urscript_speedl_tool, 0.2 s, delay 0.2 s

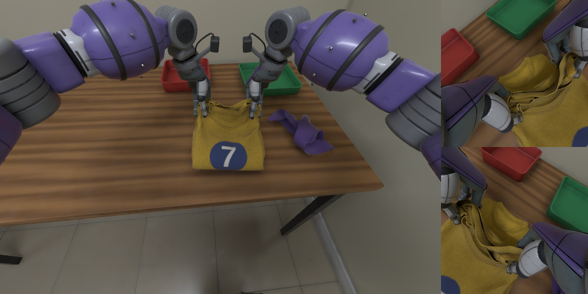R 93 341 397, -7 86 -51, -15 50 85, 2, tips 16 38 125, 22 54 126, 4 55 127, -12 47 122. L -49 341 400, 5 86 -51, -18 -50 -85, 1, tips 19 -42 123, 21 -60 127, 7 -57 126, -12 -50 122. Base. Head 0 52. Camera 436, 0 78 62, 100 0 0

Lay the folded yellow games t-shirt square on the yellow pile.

speedl(in_tool([-0.009, 0.036, 0.012, 0.07, -0.02, 0.03]), a=5) # right
rq_move(255) # right
set_thumb([0.000, 0.000, 0.000]) # right
set_index([0.000, 0.000, 0.000]) # right
set_middle([0.000, 0.000, 0.000]) # right
set_ring([0.000, 0.000, 0.000]) # right
speedl(in_tool([-0.010, -0.037, 0.013, -0.07, -0.02, -0.03]), a=5) # left
rq_move(255) # left
set_thumb([0.000, 0.000, 0.000]) # left
set_index([0.000, 0.000, 0.000]) # left
set_middle([0.000, 0.000, 0.000]) # left
set_ring([0.000, 0.000, 0.000]) # left
set_base([0.000, 0.000, 0.00])
set_head([0.00, 0.00])
